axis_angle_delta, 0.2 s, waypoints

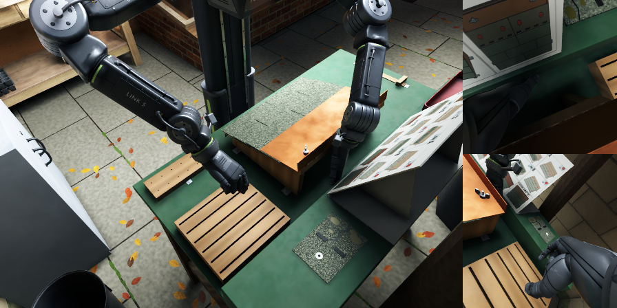R 370 -382 1001, -1 1 -100, 96 29 0, 29, tips 12 10 104, 13 68 105, 5 36 62, -8 34 56, -18 33 50. L 427 -115 894, -68 -38 -63, -65 -8 76, 24, tips 47 -87 62, 22 -120 81, 5 -128 86, -15 -120 85, -33 -103 72. Base. Camera 724 -628 1625, -53 38 -76, 65 76 -8

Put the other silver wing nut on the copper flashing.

right position: 0.0 0.0 0.0; thumb: 0.0 0.0 0.0; index: 0.0 0.0 0.0; middle: 0.0 0.0 -0.1; ring: 0.0 0.0 -0.1; little: 0.0 0.0 0.0
left position: -0.2 4.0 -0.1; rotation: -0.02 1.00 0.03 0.9; gripper: 2.4; thumb: 0.1 0.0 0.0; index: 0.0 0.0 0.1; middle: -0.4 -0.1 -0.2; ring: 0.0 -0.3 -0.3; little: 0.0 0.0 0.0
base: 0.0 0.0 0.0
